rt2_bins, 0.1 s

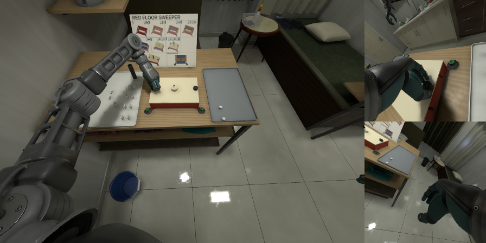R 451 -409 1076, 0 0 -100, 95 30 0, 36, tips 15 21 124, 24 72 126, 6 72 125, -10 41 66. L 584 430 918, 1 -1 -100, 24 97 -1, 29, tips 15 -25 124, 25 -69 125, 6 -70 125, -10 -42 57. Base. Head 29 61. Camera 217 32 1443, 42 23 -88, 49 -87 0

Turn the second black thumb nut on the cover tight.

0 128 128 128 128 128 128 159 128 128 128 128 128 128 128 128 128 128 128 128 128 128 128 128 128 128 165 128 128 128 127 128 128 128 128 128 128 128 129 128 128 128 128 128
